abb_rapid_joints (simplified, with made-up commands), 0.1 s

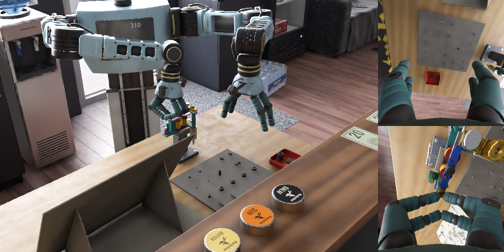R joints 100 -9 -100 87 -88 88 -137, 379 108 974, 16 -13 -98, 62 78 0, 4, tips 19 -9 108, 19 11 108, -19 7 108, -19 -6 108. L joints 100 48 -91 73 -86 98 -111, 559 318 1060, 0 0 -100, -72 -69 0, 112, tips 18 66 131, 19 -66 131, -19 -66 131, -19 66 131. Torso joints 712. Base. Camera 1593 21 1639, -86 11 -49, 14 99 -3
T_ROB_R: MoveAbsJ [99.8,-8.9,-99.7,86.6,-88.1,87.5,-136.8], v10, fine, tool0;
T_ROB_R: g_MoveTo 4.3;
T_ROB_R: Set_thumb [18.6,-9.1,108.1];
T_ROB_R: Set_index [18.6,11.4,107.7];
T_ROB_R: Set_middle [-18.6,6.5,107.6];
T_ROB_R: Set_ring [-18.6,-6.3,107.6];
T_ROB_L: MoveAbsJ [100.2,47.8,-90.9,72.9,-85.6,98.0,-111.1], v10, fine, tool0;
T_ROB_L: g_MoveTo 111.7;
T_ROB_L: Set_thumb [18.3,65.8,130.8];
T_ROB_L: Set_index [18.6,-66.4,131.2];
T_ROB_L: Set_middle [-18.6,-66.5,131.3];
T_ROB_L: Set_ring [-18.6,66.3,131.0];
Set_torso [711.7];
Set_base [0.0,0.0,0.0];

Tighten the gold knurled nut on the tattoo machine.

T_ROB_R: MoveAbsJ [99.0,-10.9,-99.7,81.8,-82.4,91.7,-102.2], v200, fine, tool0;
T_ROB_R: g_MoveTo 0.0;
T_ROB_R: Set_thumb [18.6,-7.4,107.7];
T_ROB_R: Set_index [18.6,9.7,106.9];
T_ROB_R: Set_middle [-18.6,5.5,106.9];
T_ROB_R: Set_ring [-18.6,-5.3,106.9];
T_ROB_L: MoveAbsJ [100.1,47.7,-90.9,72.6,-85.6,98.0,-111.2], v20, fine, tool0;
T_ROB_L: Set_thumb [18.3,65.8,131.1];
T_ROB_L: Set_index [18.6,-66.3,131.3];
T_ROB_L: Set_middle [-18.6,-66.4,131.4];
T_ROB_L: Set_ring [-18.6,65.6,131.3];
